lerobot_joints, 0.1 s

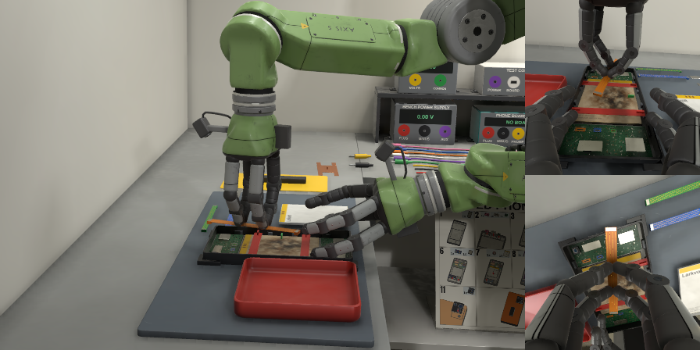R joints -20 1 56 38 141 116 -93, 522 -37 58, 0 0 -100, -27 -96 0, 0, tips 18 -5 146, 18 7 147, -18 7 147, -18 -7 147. L joints -65 -21 18 81 86 73 -16, 430 -42 46, 94 -1 -33, 0 -100 3, 97, tips 18 56 147, 18 -56 147, -18 -57 147, -18 57 147. Torso joints 765. Base. Camera 428 1026 379, 7 -97 -24, -100 -8 1
{"right_j1.pos": -20.0, "right_j2.pos": 0.8, "right_j3.pos": 55.7, "right_j4.pos": 38.4, "right_j5.pos": 141.0, "right_j6.pos": 116.5, "right_j7.pos": -93.3, "right_grip.pos": 0, "right_thumb_x.pos": 18.3, "right_thumb_y.pos": -5.5, "right_thumb_z.pos": 146.4, "right_index_x.pos": 18.4, "right_index_y.pos": 7.3, "right_index_z.pos": 146.9, "right_middle_x.pos": -18.4, "right_middle_y.pos": 7.4, "right_middle_z.pos": 147.0, "right_ring_x.pos": -18.4, "right_ring_y.pos": -6.8, "right_ring_z.pos": 146.9, "left_j1.pos": -64.6, "left_j2.pos": -20.7, "left_j3.pos": 18.5, "left_j4.pos": 81.1, "left_j5.pos": 86.0, "left_j6.pos": 72.8, "left_j7.pos": -15.9, "left_grip.pos": 77, "left_thumb_x.pos": 18.4, "left_thumb_y.pos": 56.2, "left_thumb_z.pos": 146.5, "left_index_x.pos": 18.4, "left_index_y.pos": -56.4, "left_index_z.pos": 146.9, "left_middle_x.pos": -18.4, "left_middle_y.pos": -56.6, "left_middle_z.pos": 146.8, "left_ring_x.pos": -18.4, "left_ring_y.pos": 56.6, "left_ring_z.pos": 146.7, "t1.pos": 765.0, "forward.pos": 0.0, "left.pos": 0.0, "turn_left.pos": 0.0}

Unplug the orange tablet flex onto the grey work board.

{"right_j1.pos": -16.5, "right_j2.pos": -1.3, "right_j3.pos": 55.7, "right_j4.pos": 41.5, "right_j5.pos": 140.1, "right_j6.pos": 118.2, "right_j7.pos": -82.1, "right_grip.pos": 0, "right_thumb_x.pos": 18.2, "right_thumb_y.pos": 3.2, "right_thumb_z.pos": 142.1, "right_index_x.pos": 18.4, "right_index_y.pos": -7.1, "right_index_z.pos": 139.5, "right_middle_x.pos": -18.4, "right_middle_y.pos": -7.2, "right_middle_z.pos": 139.6, "right_ring_x.pos": -18.4, "right_ring_y.pos": 7.5, "right_ring_z.pos": 139.6, "left_j1.pos": -64.4, "left_j2.pos": -20.2, "left_j3.pos": 18.1, "left_j4.pos": 80.0, "left_j5.pos": 85.9, "left_j6.pos": 73.0, "left_j7.pos": -16.7, "left_grip.pos": 77, "left_thumb_x.pos": 18.4, "left_thumb_y.pos": 56.9, "left_thumb_z.pos": 147.0, "left_index_x.pos": 18.4, "left_index_y.pos": -56.1, "left_index_z.pos": 146.3, "left_middle_x.pos": -18.4, "left_middle_y.pos": -57.7, "left_middle_z.pos": 146.2, "left_ring_x.pos": -18.4, "left_ring_y.pos": 56.4, "left_ring_z.pos": 146.9, "t1.pos": 764.4, "forward.pos": 0.0, "left.pos": 0.0, "turn_left.pos": 0.0}
